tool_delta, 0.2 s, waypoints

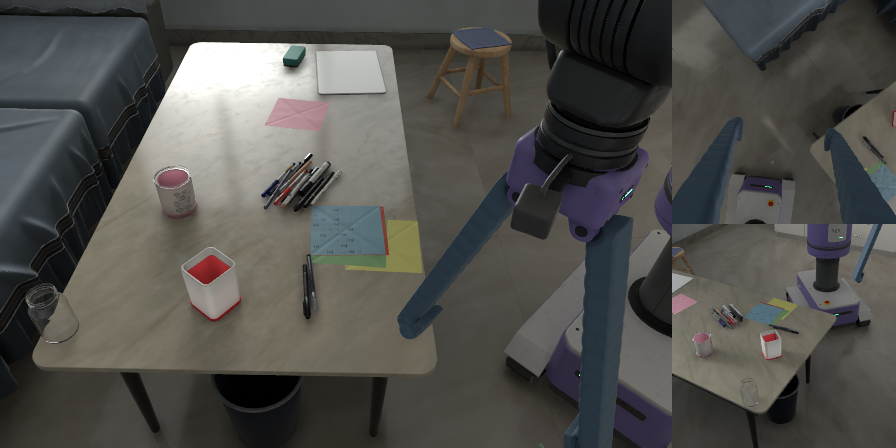R 175 513 310, 0 100 0, -70 0 72, 187. Camera 1264, 1 68 74, 100 -1 0

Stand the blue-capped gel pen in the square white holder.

R484543510500500500487
